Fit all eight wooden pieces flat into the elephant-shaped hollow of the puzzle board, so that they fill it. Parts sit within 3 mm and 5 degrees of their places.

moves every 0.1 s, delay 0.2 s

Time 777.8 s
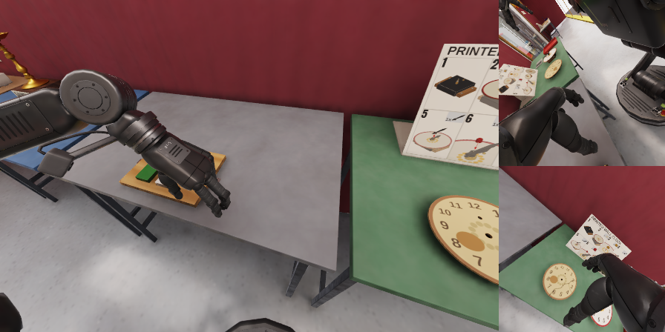C547 R604525264500600500528500596096t515488623i521606624m504606625r487607622l472604602e624516178 L472576301500600500407500536082t514502625i524405626m506404625r490460566l479461560e381537282 E517533

hold
hold
hold
hold
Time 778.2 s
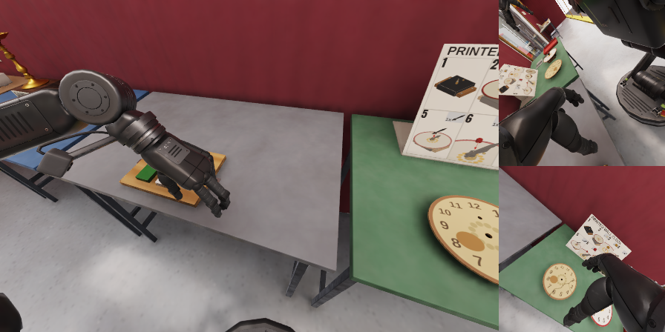C547 R604525264500600500528500596096t515488623i521606624m504606625r487607622l472604602e624516178 L472576301500600500407500536082t514502625i524405626m506404625r490460566l479461560e381537281 E517533

L500499500
hold
hold
hold
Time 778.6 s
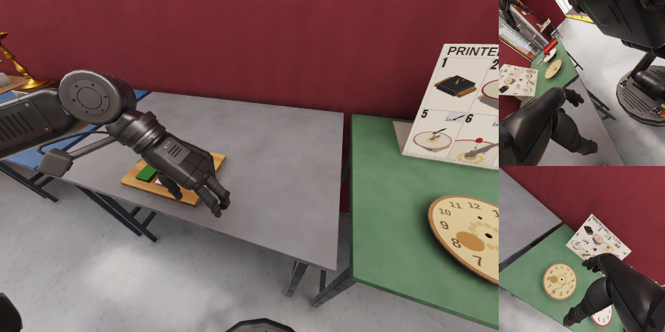C547 R604525264500600500528500596096t515488623i521606624m504606625r487607622l472604602e624516178 L472576301500600500407500536082t514502625i524405626m506404625r490460566l479461560e381537282 E517533

done
